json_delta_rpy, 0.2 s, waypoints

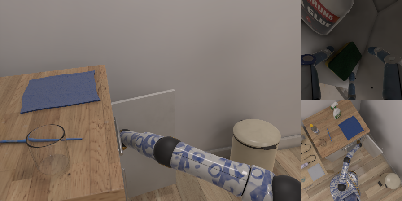R 606 -559 443, 69 -24 -68, 4 -93 37, 94, tips 0 -58 146, 46 27 147, -47 27 147. Camera 476 438 1326, -15 -85 -50, -98 20 -5

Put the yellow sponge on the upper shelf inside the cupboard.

{"arm": {"position": {"x": -31.7, "y": 1.8, "z": 30.7}, "rotation": {"roll": 2.7, "pitch": 0.2, "yaw": 0.0}, "grip": 0.65, "thumb": {"thumb_x": 0.0, "thumb_y": 2.6, "thumb_z": 1.0}, "index": {"index_x": -0.4, "index_y": -0.2, "index_z": -0.4}, "middle": {"middle_x": -0.1, "middle_y": 0.0, "middle_z": 0.1}}}
